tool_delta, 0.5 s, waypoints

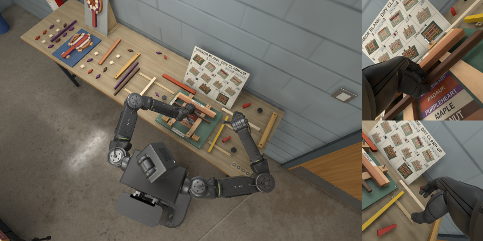R 309 1125 480, 0 100 0, 35 0 94, 46, tips 13 10 104, 20 69 105, 6 69 105, -8 34 56, -18 33 50. L 70 1302 625, 8 99 13, -59 15 -79, 10, tips 14 -28 104, 20 -50 105, 5 -50 105, -9 -36 47, -19 -35 43. Base. Camera 1355, 0 92 39, 100 0 0

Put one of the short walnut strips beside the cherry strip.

R500500500500500500499t500500500i500500500m500500500r500501500l500500499 L499500501500500500508t499504500i500496500m500496500r500501501l500500502 B500500500
